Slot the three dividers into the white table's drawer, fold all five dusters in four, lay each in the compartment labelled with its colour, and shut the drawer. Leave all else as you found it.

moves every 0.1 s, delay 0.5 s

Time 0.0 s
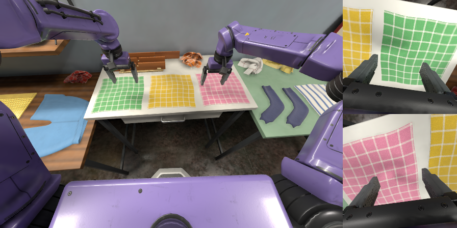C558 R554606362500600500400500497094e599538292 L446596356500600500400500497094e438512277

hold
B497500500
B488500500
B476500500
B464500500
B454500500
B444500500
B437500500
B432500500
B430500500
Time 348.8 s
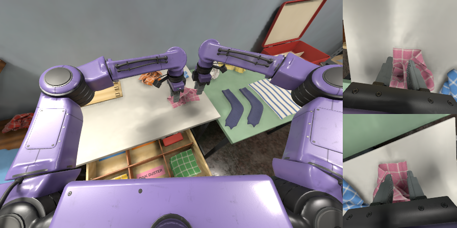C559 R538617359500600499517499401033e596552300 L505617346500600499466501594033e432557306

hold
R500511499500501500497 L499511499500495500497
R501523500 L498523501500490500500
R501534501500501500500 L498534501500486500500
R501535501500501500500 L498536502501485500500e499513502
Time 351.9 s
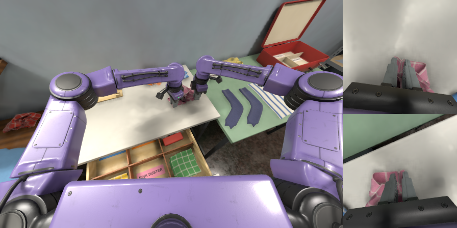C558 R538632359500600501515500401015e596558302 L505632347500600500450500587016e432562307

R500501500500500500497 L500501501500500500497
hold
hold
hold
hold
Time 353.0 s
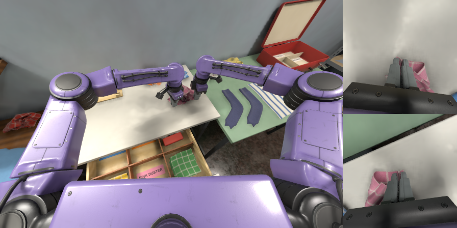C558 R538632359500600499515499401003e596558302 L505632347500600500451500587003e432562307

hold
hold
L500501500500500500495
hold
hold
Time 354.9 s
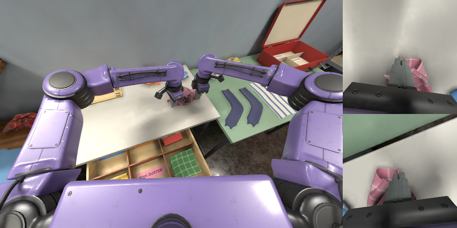C558 R539627356500600500518500402002e599557300 L504627343500600501453499588002e429559306

R500466492500496500500 L488466489500504500500e485483492
R496462496500496500500 L484462492500504500500e486483492
R495460498500496500500 L483461493499504501500
R494460498500496500500 L483460494500504501500
R495460498500496500500e494485498 L483460493499504500500
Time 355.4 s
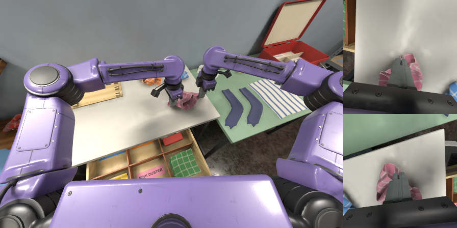C558 R542617351500600500525500403002e604552295 L502617337500600501458500591002e425553304

R495460498500496500500e493486498 L482460494500504500500
R493460499500496500500e491486499 L481460494500504500500
R485462504501497500500 L476462501502503501500
R477464509503498501500 L470464507503502502500
R470467514505499502500 L465467513505501502500e481489486
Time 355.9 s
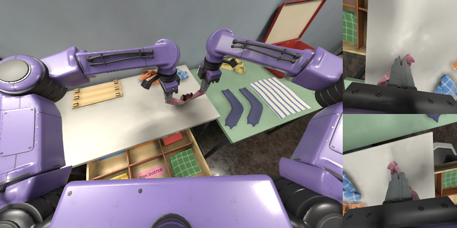C558 R541602350500600500530500405002e603545293 L496602334500600501463500593002e419546300

R467468517506499502500 L462468516505501503500e480491486
R465468517506500502500 L462468516506500503500e480493486
R465468517507500502500 L462468516506500503500
R465468517507500502500 L463467516506500503500
R465469518507500503500 L463469517506500502500
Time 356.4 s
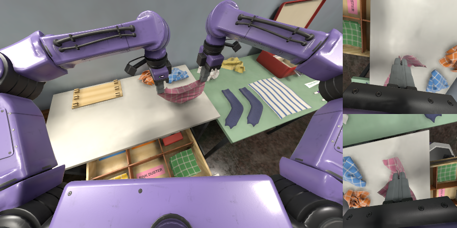C558 R536589351499600502533502406002e599541294 L488589334499600503466497594002e414540296

R466478522507500503500 L464478521506500502500
R466489527507500503500e467503512 L464490526506500502500
R467499531507500502500 L465499530506500503500
R467504533506500502500 L466503533506500503500e489515501
R467505534507500502500 L466504534507500503500
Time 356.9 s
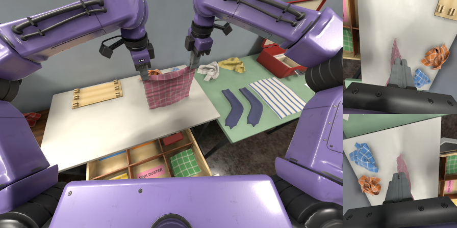C558 R521575359496599511533511406002e585534297 L472575341496599511467488594002e405536289

R467505533507500503500 L466504533507500503500
R467504533507500503500 L467504532507500502500
R469504531507500503500 L468504531506500502500
R477504523 L477503523505500502500
R487502514
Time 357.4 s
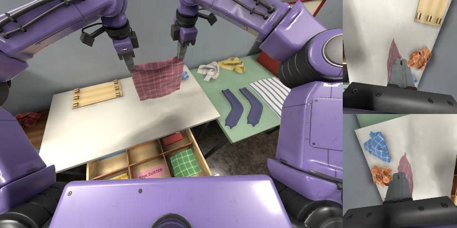C558 R510573368494598517533518407002e574535301 L460573351494598518467481593002e402538288

L495500505
hold
hold
hold
hold
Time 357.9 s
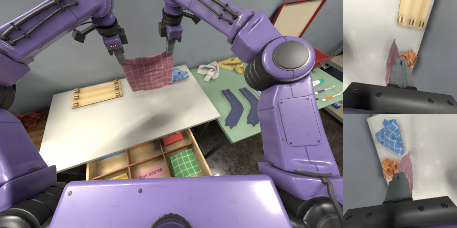C558 R498574380491596525532526409002e558539304 L448574362491596525468474591002e399543288

hold
R500500500
hold
hold
hold
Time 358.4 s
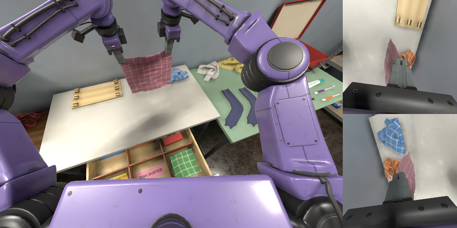C558 R498574381490596526532527409002e556540304 L447574363491596526468472590002e398543288

hold
hold
hold
hold
hold
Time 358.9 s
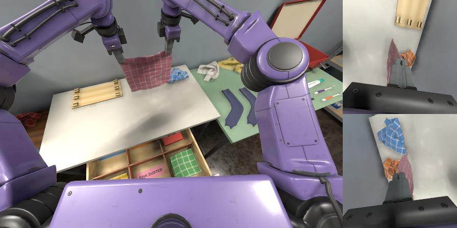C558 R498574381490596526532527409002e556540304 L447574363490596526468472590002e398543288

hold
hold
hold
hold
hold
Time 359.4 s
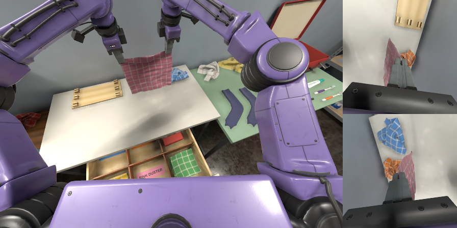C558 R498574381491596526532527409002e556540304 L447574363491596526468472590002e398543288

hold
hold
hold
hold
hold
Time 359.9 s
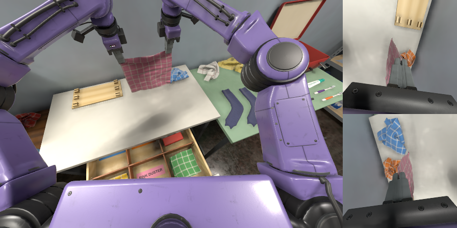C558 R498574381491596526532527409002e556540304 L447574363491596526468472590002e398543288

hold
hold
hold
hold
hold
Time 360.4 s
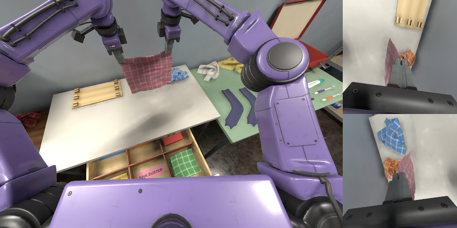C558 R498574381491596526532527409002e556540304 L447574363491596526468472590002e398543288

hold
hold
hold
hold
hold
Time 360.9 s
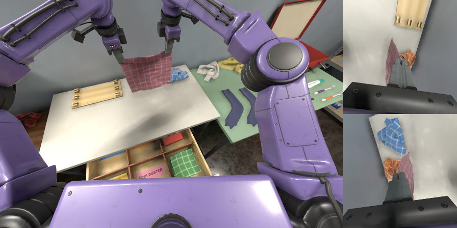C558 R498574381491596526532527409002e556540304 L447574363491596526468472590002e398543288

hold
hold
hold
hold
hold
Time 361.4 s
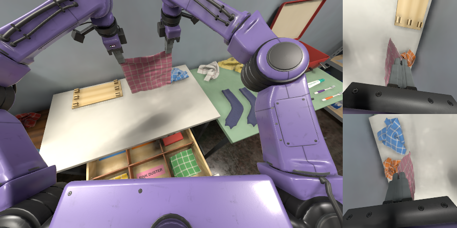C558 R498574381491596526532527409002e556540304 L447574363491596526468472590002e398543288

R503505493499500499500 L502504493499500499500
R506510486498500499500 L505509486498500499500
R508514480497500499500 L506514480497500499500e491505496
R510515478496500499500e527499501 L508515477496500499500e491506496
R510515477496500499500 L508516476495500499500
R510517478496500498500 L507517476495500498500
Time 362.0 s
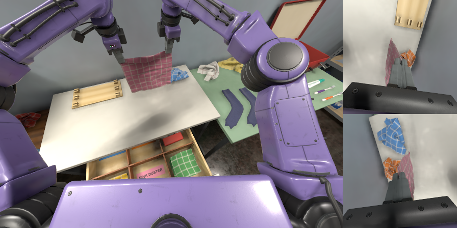C558 R498574380491596525532527409002e556540304 L447574363491596526468472590002e398543288

R510521476495500498500 L508521475495500498500
R510526474495500498500 L509526473495500498500
R510530472495500498500 L510530472495500499500
R511532471495500498500 L510532471495500499500
R511533471495500499500e523507499 L510532471495500498500e491512497
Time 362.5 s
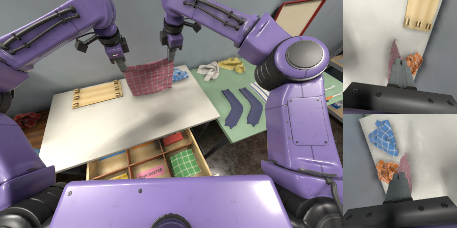C558 R501580373492597522533523408002e566539304 L450581354492597521467477592002e395546287

R511533471495500499500e522509499 L510533471495500498500e491513498
R510533471495499498500e520510500 L510533471495500498500e492515498
R510533472495499498500 L510533472495500498500
R510533472495500498500 L510533471495500498500
R511533472495500498500 L510533471495500498500
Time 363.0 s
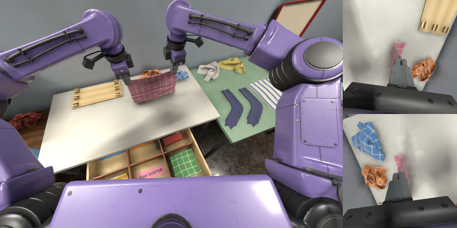C558 R505592362495599516533517407002e575540303 L454591344494599515467483593002e391548285

R511533471495500498500 L510533471495501499500
R511532471495500498500 L510532471495500499500
R511533471495500498500e514510499 L510533471495500499500
R511532471495500498500e513512500 L510533471495500498500
R510533471495500498500 L510533471495500498500
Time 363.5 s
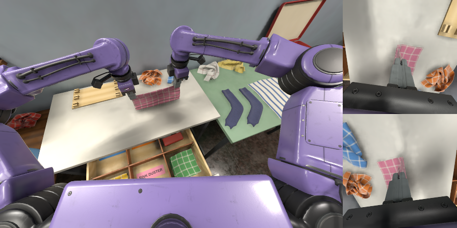C558 R509604351497599510533510406002e582543303 L458604333497600509466490594002e388553284

R510532472495500499500 L510532472496500498500e497516501
R509529474 L509528474497500499500e499513502
R509523477 L509523476e499513502
R508519478 L508519478
R508518479 L508518479
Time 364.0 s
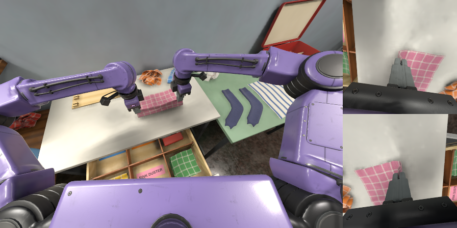C558 R513617340499600503534504406002e588547302 L462617322499600503466497594002e387557284

R508518479 L507518479
R507517481 L506517480
R505513486 L505512486
L503507492
hold
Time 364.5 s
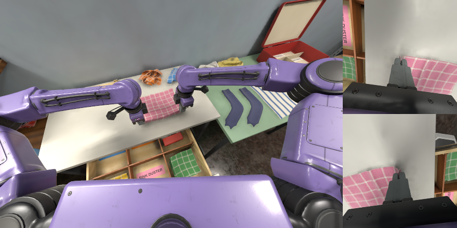C558 R516626331499600500533501406002e592550302 L465626313500600501466499594002e387562285

hold
hold
hold
R504500490 L503500490
R508500480 L507500480
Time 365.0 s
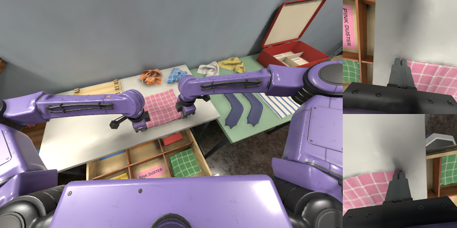C558 R518631326499600500534501406002e594551301 L467631308500600501466499594002e387563285

R511500471 L510500471
R513499467e515497490 L511500467e504499504
R512499467e515498490 L511500466
R512500467e515499490 L511500467
R512500467e513499490 L511501468
R512500469 L511500473
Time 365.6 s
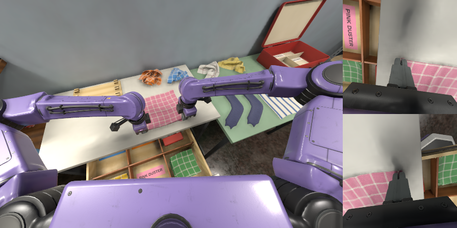C558 R519631322499600500533501406002e595550300 L468631304500600501466499594002e387563285

R509500477 L508501481
R505500486
hold
L500500499
R500500500
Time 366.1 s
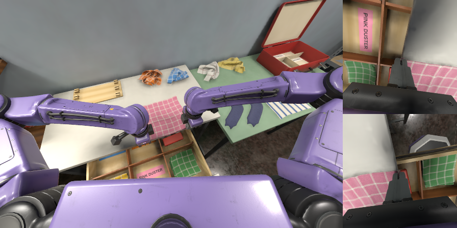C558 R524631309499600501533501406002e603549295 L473631291500600501466499594002e390561288

hold
R500500501
R499500504500500499500 L499500503499500500500
R497501508 L497500507
R496501511 L496501510
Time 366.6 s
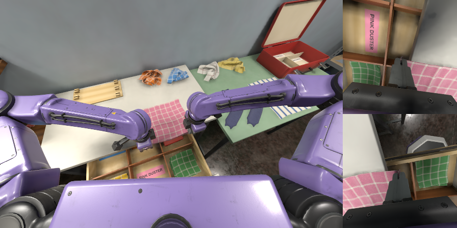C558 R525631305499600500533500406002e604549294 L474631288500600500466499594002e392561289

R496501513 L495501511
R496501513 L496501511500501500500
R496501513 L496500511
R496501513 L496500511
R496501513 L495501512
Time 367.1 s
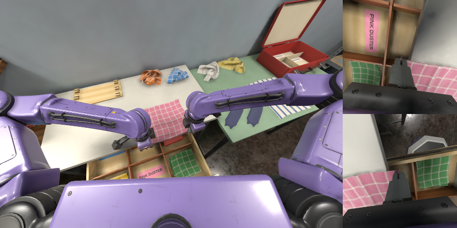C558 R525631307500600500534500406002e603549295 L473631290500600500466500594002e391561289

R497502510 L496503509
R498502507500500500514 L498503505500500500515
R500503503500500500507 L500503501500500500507
R501502499500500500512 L501502498500500500507
R502501496 L502501495
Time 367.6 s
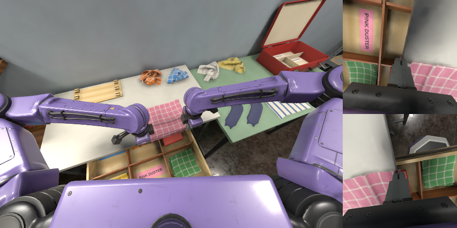C558 R523632312500600500533500406003e600549297 L472631294500600500467500594002e390562288

R502502495500500500516 L502501495500500500508
R502501494e503504499 L502500494
R502500494e505502498 L502499494
R502494495e504500497 L502494495
R501488497 L501488497
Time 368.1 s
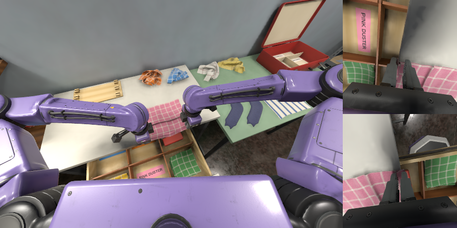C558 R523632313500600500533499406018e600549297 L471632295500600500467500594018e389562288

R500482499 L501482499
R500481499 L500481499e499492497
R500485499 L500485500
hold
L500497500
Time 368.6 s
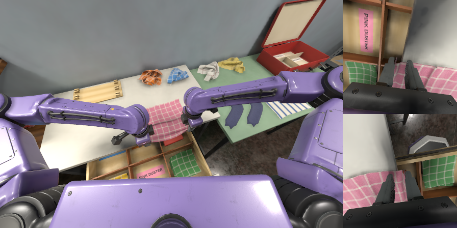C558 R523631311500600500533500406027e601549296 L472631292500600500467500594026e390561288

hold
hold
hold
R496498510500500500504 L497498510500500500505
R492497520500500500509 L493496521500500500509
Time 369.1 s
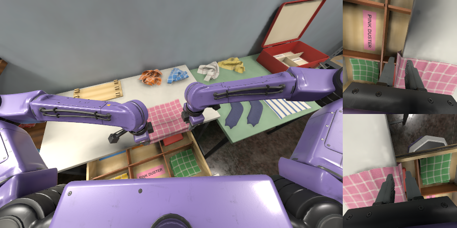C558 R523626311500600500533500406027e602546295 L472626292500600500467500594026e390559287

R489495529 L490495530
R487495533500500500505e484502511 L488495533500500500505
R487494534e484503511 L488494534
R487494534501500500505e483504511 L489494534500500500505
R487493534e483502510 L489493534
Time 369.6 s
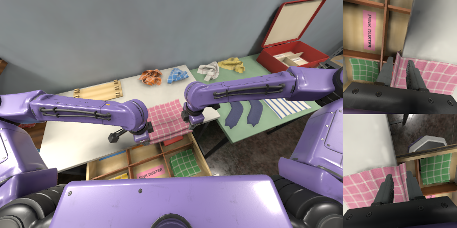C558 R523625312500600500533499406036e602546295 L472625294500600500467500594035e389559287

R488494531e483504510 L489494532
R490495523e487502507 L491495524
Re493501504 L495498514
R498499505
hold
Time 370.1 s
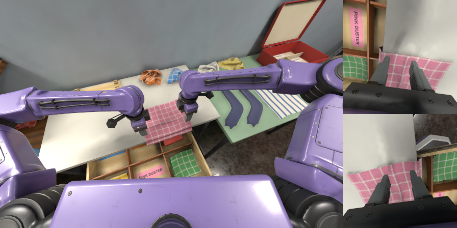C558 R518623324501600499534499406046e596547299 L468623306500600499467501594045e387559285

hold
hold
hold
hold
hold
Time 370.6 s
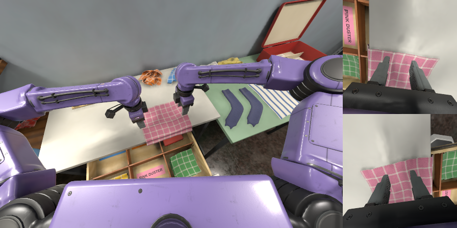C558 R515622332501600500534500406046e591547301 L465622314500600499467501594045e387559284

R501501499 L501501499
R503507497 L504507498
R505515494 L507515495e502509505
R508521491 L509521493
R508523491500501500500 L510523492500501500500
R507520493 L508519494
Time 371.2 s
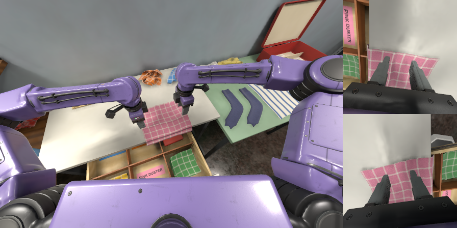C558 R515622332501600500534500406046e591547301 L465622314500600499467501594045e387559284

R504515495 L505515497
R502511498 L502511499
R500509499 L500509500
L500506500
hold
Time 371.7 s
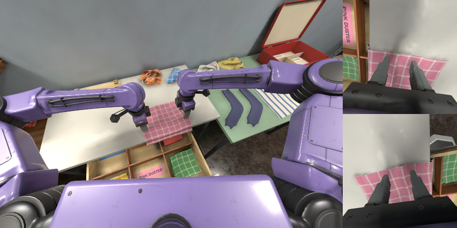C558 R518628329501600500533500406046e593549301 L468628312500600499467501594045e388562286

hold
R500502500500500500495 L500501500500500499495
hold
R500502500500500500497
hold
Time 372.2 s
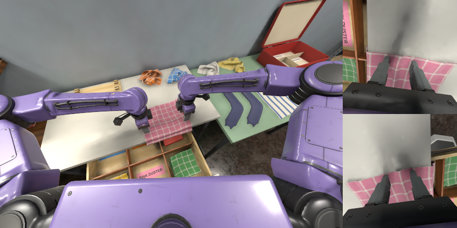C558 R518632328501600500533500405046e593551302 L469632311500600500468500595045e389564288

hold
hold
hold
hold
R500502500499500500503
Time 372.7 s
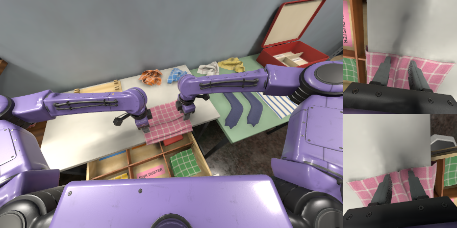C558 R518632329501600500533500405038e593551302 L469632311501600500468500595040e389564288

hold
hold
R500502500500500500497
hold
hold
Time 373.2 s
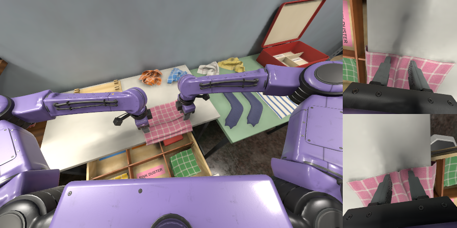C558 R518632329501600500533500405041e593551302 L469632311501600500468500595040e389564288

R500502500500500500509
hold
hold
hold
hold
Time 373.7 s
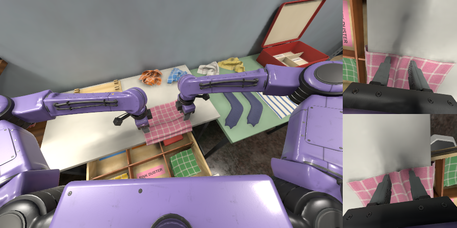C558 R518632329501600500533500405041e593551302 L469632311501600500468500595040e389564288

hold
hold
hold
hold
hold
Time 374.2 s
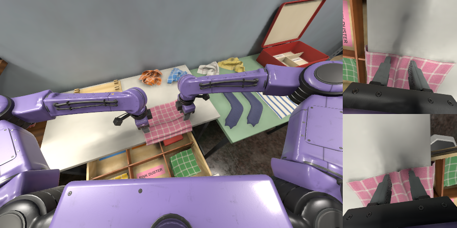C558 R518632329501600500533500405040e593551302 L469632311501600500468500595040e389564288

hold
hold
hold
hold
hold
